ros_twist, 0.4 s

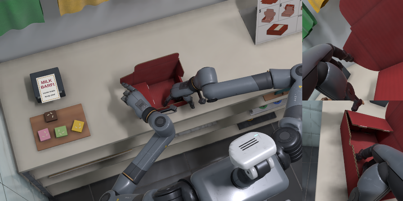R 456 -43 21, -25 2 -97, 59 80 -14, 71, tips 17 -12 122, 29 106 123, 6 44 75, -13 40 66. L 537 150 108, 51 17 -85, -79 -29 -53, 69, tips 13 11 122, 29 -105 124, 6 -44 75, -13 -40 66. Base. Camera -21 435 1779, 29 -20 -94, -42 -91 6

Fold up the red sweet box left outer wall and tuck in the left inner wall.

right_twist: {linear: {x: 0.000, y: 0.000, z: 0.000}, angular: {x: 0.00, y: 0.00, z: 0.00}}
right_gripper: {position: 0.056}
right_thumb: {thumb_x: 0.000, thumb_y: 0.000, thumb_z: 0.000}
right_index: {index_x: 0.000, index_y: 0.000, index_z: 0.000}
right_middle: {middle_x: 0.000, middle_y: 0.000, middle_z: 0.000}
right_ring: {ring_x: 0.000, ring_y: 0.000, ring_z: 0.000}
left_twist: {linear: {x: 0.006, y: -0.052, z: -0.026}, angular: {x: 0.39, y: 0.05, z: 0.11}}
left_gripper: {position: 0.074}
left_thumb: {thumb_x: 0.004, thumb_y: 0.003, thumb_z: 0.001}
left_index: {index_x: 0.000, index_y: 0.000, index_z: 0.000}
left_middle: {middle_x: 0.000, middle_y: 0.000, middle_z: 0.000}
left_ring: {ring_x: 0.000, ring_y: 0.000, ring_z: 0.000}
cmd_vel: {linear: {x: 0.000, y: 0.000}, angular: {z: 0.004}}
